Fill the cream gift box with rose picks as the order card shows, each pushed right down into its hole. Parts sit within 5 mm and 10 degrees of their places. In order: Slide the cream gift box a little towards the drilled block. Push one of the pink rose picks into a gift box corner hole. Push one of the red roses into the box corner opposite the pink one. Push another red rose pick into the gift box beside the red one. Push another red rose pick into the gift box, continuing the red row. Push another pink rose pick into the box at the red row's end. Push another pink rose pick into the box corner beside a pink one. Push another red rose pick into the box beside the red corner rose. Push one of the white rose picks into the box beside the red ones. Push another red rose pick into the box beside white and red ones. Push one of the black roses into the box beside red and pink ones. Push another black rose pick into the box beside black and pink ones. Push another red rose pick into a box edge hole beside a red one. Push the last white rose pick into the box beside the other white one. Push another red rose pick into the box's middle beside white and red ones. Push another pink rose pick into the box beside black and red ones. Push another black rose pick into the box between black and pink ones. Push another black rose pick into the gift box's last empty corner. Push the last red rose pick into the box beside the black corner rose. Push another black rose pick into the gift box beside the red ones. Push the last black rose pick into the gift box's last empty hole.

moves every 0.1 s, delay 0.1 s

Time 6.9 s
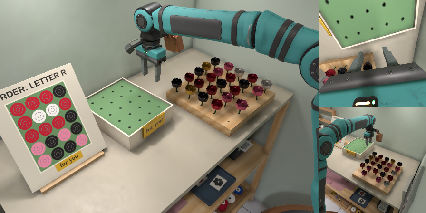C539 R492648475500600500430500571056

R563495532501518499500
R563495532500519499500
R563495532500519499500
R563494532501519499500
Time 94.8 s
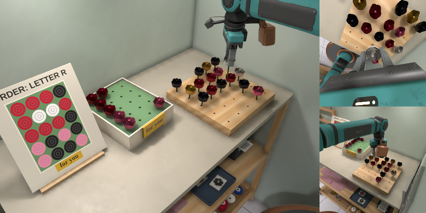C539 R556631474504600501499499600041

R431499486499499502500
R431500486499498502500
R432500486
R432500486500498502500
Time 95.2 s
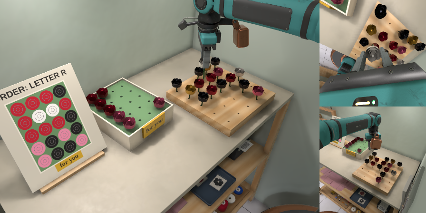C539 R533631470503600500498500600041

R432500486
R432499486500498502500
R432500487
R433500487
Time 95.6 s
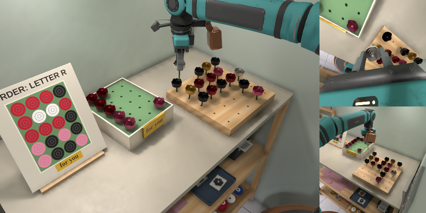C539 R509631466502600501496500600041

R433500487499499501500
R433499487
R433499487500499502500
R433499487500498502500
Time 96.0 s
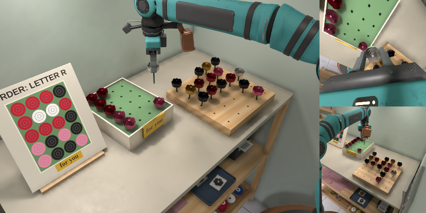C539 R489631462502600500495500600041

R434499487
R435500487
R438505487
R445511489
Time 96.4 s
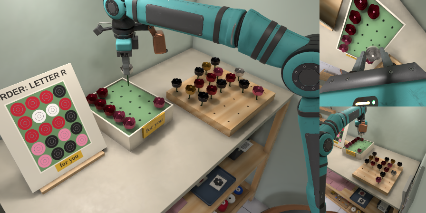C539 R463632458501600500494500600041

R461517492
R477520496
R492514498
hold
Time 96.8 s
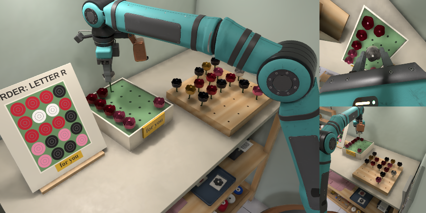C539 R452638456500600500494500600041

R501501500
R501499500
R501499500
hold
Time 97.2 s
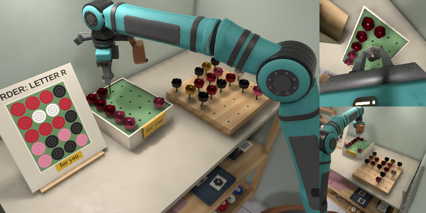C539 R452639456500600500494500600041

hold
hold
R503498500
hold
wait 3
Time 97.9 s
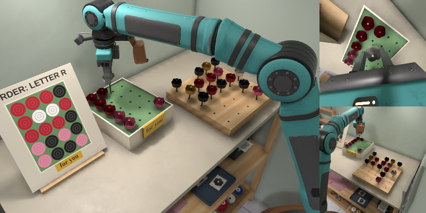C539 R453639456500600500494500600041

R501505500
R501513499
R501521499
R502525499
R502529500
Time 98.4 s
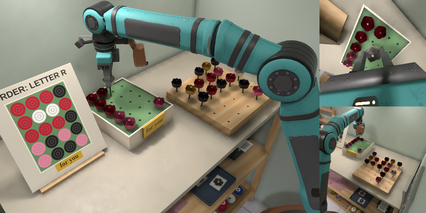C539 R452643456500600500494500600041

R502531500
R502533500
R503531500
R502525501
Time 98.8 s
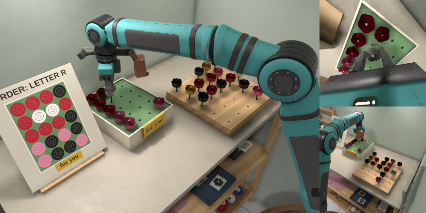C539 R453653456500600500494500600041

R502518501
R502510500
hold
R502502500
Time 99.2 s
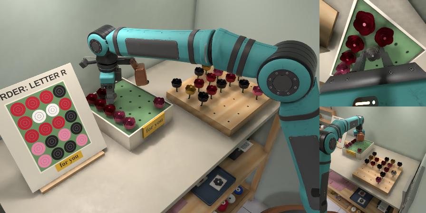C539 R453661456500600500493500600041

hold
hold
R502502500500500500515
hold
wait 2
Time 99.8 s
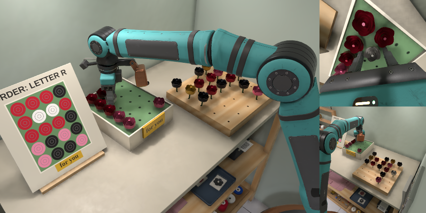C539 R453662456500600500494500600056

hold
hold
R501489500
R501480500
R504468501
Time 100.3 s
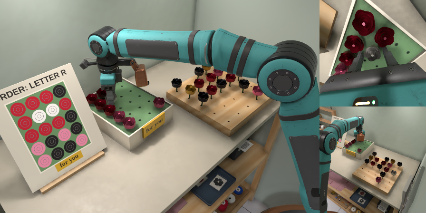C539 R453660456500600500494500600056

R510462503
R525464508
R541472513
R555483518
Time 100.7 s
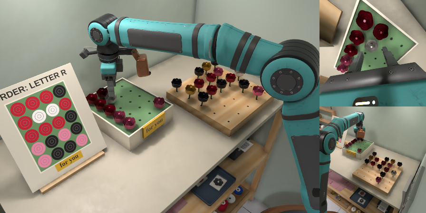C539 R457649458500600500493500600056

R561491520500501500500
R564496521500501499500
R564499521500502499500
R565499521
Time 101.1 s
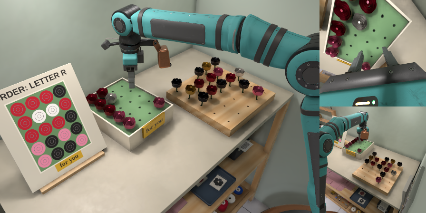C539 R478646464500600500494500600056

R565499521501502498500
R565498521
R564499521501502498500
R564499521
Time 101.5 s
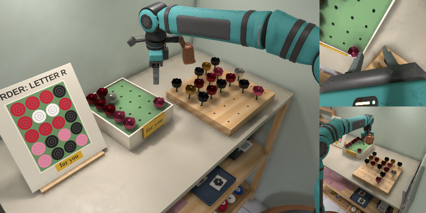C539 R499646471501600500496500600056

R565499521500502498500
R565499521500502498500
R565499521500502498500
R564499521
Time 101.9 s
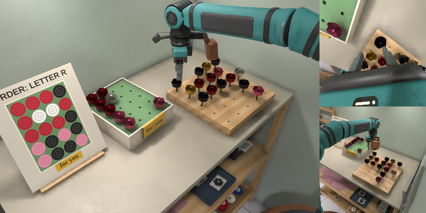C539 R518646477502600500498500600056

R564499520500502498500
R564499521
R564499520501502498500
R564499521
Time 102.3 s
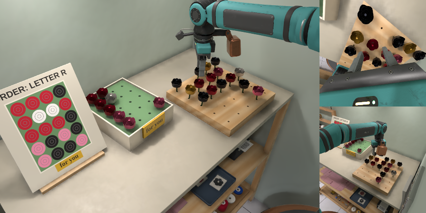C539 R540647484504600499500501600056

R563500520
R560506519500501499500
R553512517
R538518512
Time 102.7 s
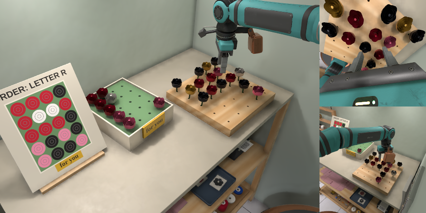C539 R564648491505600500501500600056

R522519507
R509515502
hold
hold
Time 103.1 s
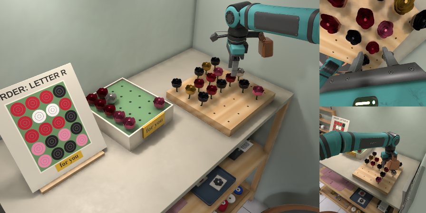C539 R572654494505600500502500600056

hold
hold
hold
R499499499
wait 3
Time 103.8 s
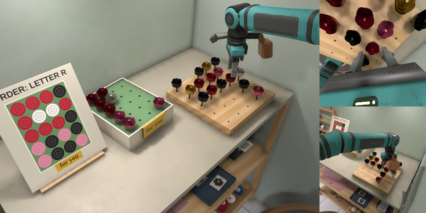C539 R572654494505600500502500600056

R499504498
R499509498
R499516499
R499520499
R500517500
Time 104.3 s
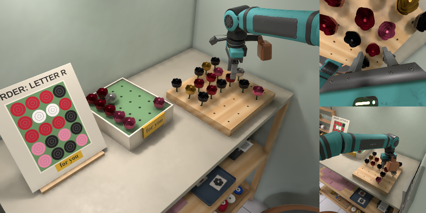C539 R571658494505600500502500600056

R500511499
hold
hold
hold
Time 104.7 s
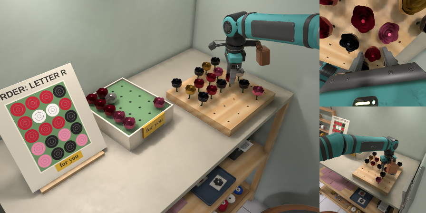C539 R571662494505600500502500600056

R500499499500500500482
hold
hold
hold
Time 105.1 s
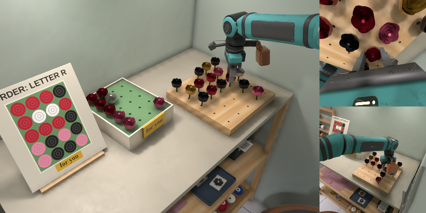C539 R571662494505600500502500600041

hold
R500499499500500500496
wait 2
R500490499
R500479499
R500461499
R499448498
